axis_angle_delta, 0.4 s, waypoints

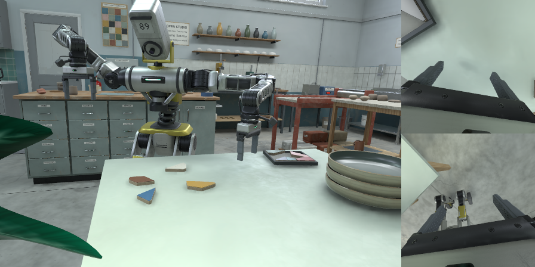R 325 -240 240, 0 0 -100, 0 -100 0, 110. L 341 460 57, -1 0 -100, 91 -42 -1, 109. Base. Camera 1323 450 341, -96 -17 -21, -18 98 3

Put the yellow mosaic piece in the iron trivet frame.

right position: 0.0 0.0 0.0
left position: 12.4 -7.7 0.1; rotation: -0.01 -0.02 -1.00 26.4
base: 0.0 0.0 0.0
